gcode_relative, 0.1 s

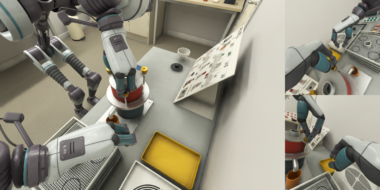R 857 -357 180, 15 46 -87, 69 58 43, 15, tips 21 40 153, 30 76 154, 6 75 154. L 784 -231 228, -1 -2 -100, -89 46 0, 0, tips 24 -64 147, 36 -68 156, 7 -55 148. Base. Camera 978 -442 540, -31 55 -77, 86 50 1

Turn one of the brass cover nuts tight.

T1 G91 G1 X0.0 Y0.0 Z0.0 A0.0 B0.0 C0.0 S14.8
T2 G91 G1 X-0.2 Y-0.1 Z-0.4 A0.0 B-0.2 C-1.6 S0.3
T2 M100 (thumb) -1.1 0.8 0.6
T2 M100 (index) 0.5 -0.6 1.1
